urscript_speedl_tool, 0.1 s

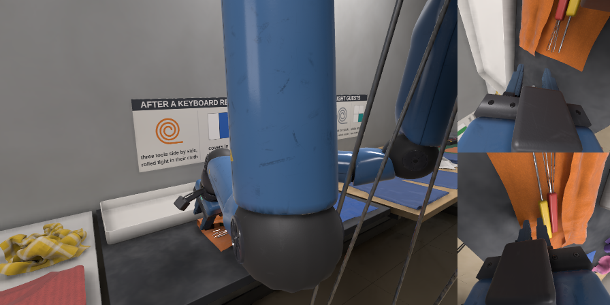R 57 364 675, -12 97 21, -49 -25 83, 15. L -86 311 632, -30 81 51, 41 59 -69, 40. Base. Camera 388, -1 20 98, 100 4 0

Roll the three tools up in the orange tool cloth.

speedl(in_tool([-0.001, -0.006, 0.016, 0.00, 0.00, 0.00]), a=5) # right
rq_move(214) # right
speedl(in_tool([-0.023, 0.004, -0.019, -0.31, 0.01, 0.00]), a=5) # left
rq_move(146) # left
set_base([0.000, 0.000, 0.00])
